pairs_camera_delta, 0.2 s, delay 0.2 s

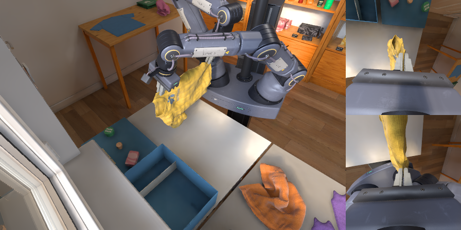R 160 -244 911, -17 49 86, -68 -69 26, 3. L -46 -91 783, -16 48 86, -67 -69 26, 4. Base. Camera 814, -6 -69 -72

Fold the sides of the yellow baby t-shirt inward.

R: position x=-25 y=-18 z=+21 rotation rx=+2.8 ry=-2.1 rz=+1.7 grip=-2 | L: position x=-25 y=-18 z=+20 rotation rx=+2.7 ry=-2.2 rz=+1.8 grip=-2
